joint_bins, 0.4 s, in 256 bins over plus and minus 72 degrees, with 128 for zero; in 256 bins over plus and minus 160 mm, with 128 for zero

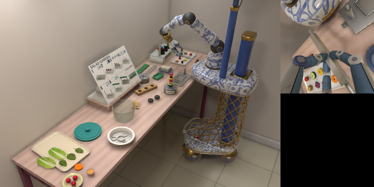R joints -39 43 -44 102 12 82 -32, 377 0 1001, -59 -21 -78, 73 27 -63, 9, tips 0 -9 144, 14 6 145, -13 6 145. Torso joints 590. Base. Camera -566 2096 2074, 46 -70 -55, -84 -55 0

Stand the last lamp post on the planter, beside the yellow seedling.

129 123 125 130 127 124 127 0 128 127 129 129 129 129 127 130 129 128 128 128 128
